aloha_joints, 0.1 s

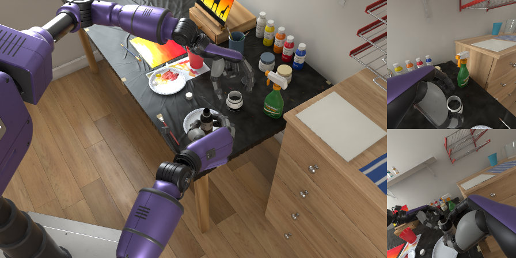R joints 70 -3 -80 80 49 -29 87, 669 463 203, -33 82 -47, 93 38 0, 39, tips 26 49 217, 41 114 219, 11 115 219, -18 75 98, -39 73 89. L joints -13 74 14 104 64 -44 59, 732 740 90, 28 -42 -86, -82 -57 1, 94, tips 26 -22 218, 42 -142 219, 11 -142 219, -17 -70 116, -37 -69 104. Torso joints 402. Camera 865 -407 1339, -17 58 -80, 97 22 -5
[-0.230, 1.298, 0.241, 1.808, 1.111, -0.763, 1.036, 0.56, 0.026, -0.022, 0.218, 0.042, -0.142, 0.219, 0.011, -0.142, 0.219, -0.017, -0.070, 0.116, -0.037, -0.069, 0.104, 1.230, -0.048, -1.390, 1.394, 0.862, -0.508, 1.525, 0.23, 0.026, 0.049, 0.217, 0.041, 0.114, 0.219, 0.011, 0.115, 0.219, -0.018, 0.075, 0.098, -0.039, 0.073, 0.089, 0.402]

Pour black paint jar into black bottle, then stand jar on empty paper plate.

[-0.208, 1.283, 0.189, 1.790, 1.080, -0.729, 1.044, 0.56, 0.026, -0.022, 0.218, 0.042, -0.142, 0.219, 0.011, -0.142, 0.219, -0.017, -0.070, 0.116, -0.037, -0.069, 0.103, 1.231, -0.047, -1.391, 1.394, 0.866, -0.507, 1.523, 0.14, 0.028, 0.072, 0.212, 0.040, 0.102, 0.217, 0.011, 0.104, 0.215, -0.018, 0.075, 0.098, -0.038, 0.073, 0.089, 0.402]
